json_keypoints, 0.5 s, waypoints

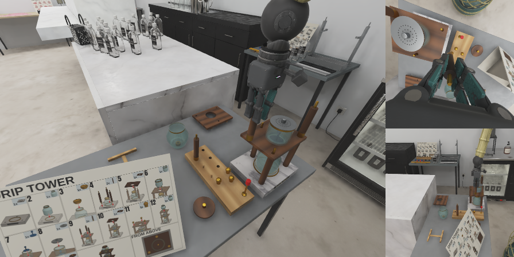R 532 -377 1093, 1 -1 -100, 45 89 0, 18. Camera 480 78 1382, 39 -67 -64, -87 -50 0
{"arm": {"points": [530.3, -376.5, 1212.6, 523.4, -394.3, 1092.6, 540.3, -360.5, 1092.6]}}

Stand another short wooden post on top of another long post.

{"arm": {"points": [465.8, -390.6, 1210.6, 461.9, -400.8, 1090.7, 470.8, -382.9, 1090.5]}}
